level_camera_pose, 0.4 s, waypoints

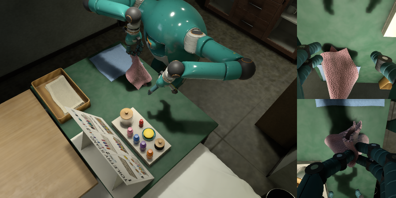R -38 831 884, 0 100 0, 74 0 67, 0, tips 0 4 141, 12 22 146, -12 21 146. L 88 904 719, -26 92 29, -75 -1 -66, 80, tips 0 49 145, 12 -48 147, -12 -48 147. Base. Camera 1057, 4 81 58, 100 -5 0
R491708471500600500574500567000t500500500i500500500m500500500 L522726430474592529425499434080t500500500i500500500m500500500 B500500500

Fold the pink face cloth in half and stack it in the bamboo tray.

R490702468t500513492i500486495m500487496 L522729428465585539425499434080i500501500m500500501
